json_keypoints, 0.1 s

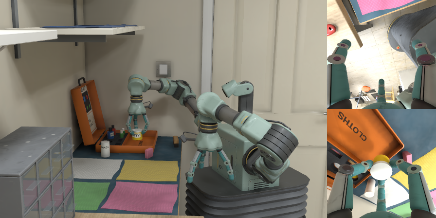R 353 -463 110, -1 0 -100, 13 99 0, 43, tips 0 -30 146, 25 14 146, -25 14 147. L 301 232 134, 0 0 -100, -17 -99 0, 142, tips 0 82 147, 71 -41 147, -71 -41 147. Base. Camera 888 1431 643, -33 -92 -21, -94 33 0
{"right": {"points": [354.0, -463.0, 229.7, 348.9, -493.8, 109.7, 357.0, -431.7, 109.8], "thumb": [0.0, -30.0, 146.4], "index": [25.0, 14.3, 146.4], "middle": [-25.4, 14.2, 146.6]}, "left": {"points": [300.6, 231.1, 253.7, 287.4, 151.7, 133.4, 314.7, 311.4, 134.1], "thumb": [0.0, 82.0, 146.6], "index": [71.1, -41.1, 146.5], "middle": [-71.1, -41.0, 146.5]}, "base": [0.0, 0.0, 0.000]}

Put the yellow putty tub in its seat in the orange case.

{"right": {"points": [386.2, -486.6, 231.2, 382.8, -510.5, 111.2, 388.9, -463.2, 111.1], "thumb": [0.0, -18.9, 142.7], "index": [10.8, 6.7, 140.6], "middle": [-10.6, 6.0, 140.6]}, "left": {"points": [300.7, 231.2, 253.6, 287.5, 151.7, 133.3, 314.9, 311.5, 133.9]}, "base": [0.1, -0.1, 0.000]}
